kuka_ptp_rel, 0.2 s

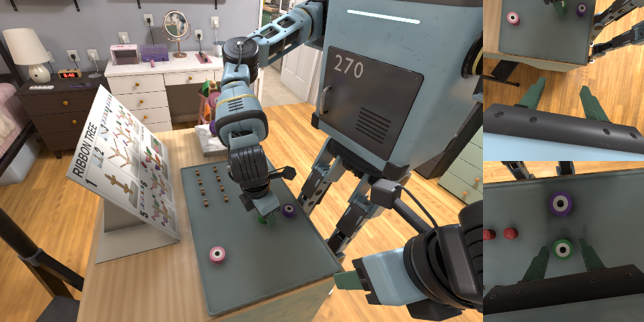R joints 84 -3 -109 65 100 -73 66, 377 52 29, -30 0 -95, 0 100 0, 54. L joints 67 68 -62 108 99 -83 111, 391 316 192, -9 -37 -93, -97 25 -1, 63. Torso joints 509. Base. Camera 637 368 530, -39 -68 -62, -88 47 4

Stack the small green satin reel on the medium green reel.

R: PTP_REL {A1 -0.51, A2 -0.14, A3 -0.13, A4 -0.42, A5 -0.29, A6 0.25, A7 -0.18}
